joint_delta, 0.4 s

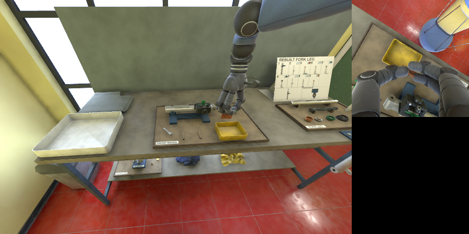R joints 141 36 -131 119 -72 43 37, 595 -235 141, -23 -3 -97, -54 83 11, 3, tips 0 -15 159, 15 4 157, -15 17 160. Torso joints 458. Base. Camera 140 -2 485, 77 3 -64, 4 -100 0

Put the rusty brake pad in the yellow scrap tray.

R484546476557515443514497t500507496i500500500m500492496 B500500500
